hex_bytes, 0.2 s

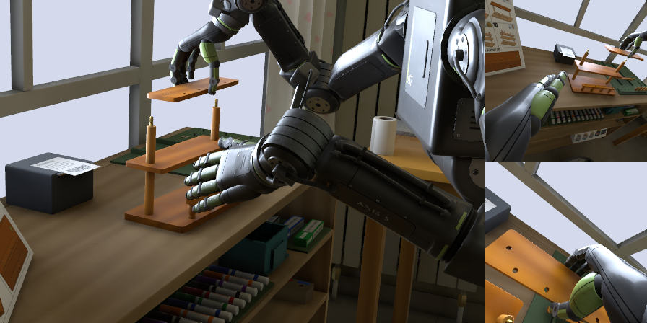R -82 269 1588, 1 100 1, -90 0 44, 61, tips 15 8 125, 21 83 125, 4 84 125, -12 84 122, -28 80 109. L 50 311 1044, 35 57 74, 92 -7 -38, 30, tips 56 -104 74, 27 -144 97, 4 -154 102, -18 -145 98, -40 -123 85. Base. Camera 469, 2 26 97, 100 -6 0

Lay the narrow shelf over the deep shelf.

9F972871D7FF81381C84E800800800800800800800800800800800800800800800800800800800800800B0B800800800800800800800800800800800800800800800800800800
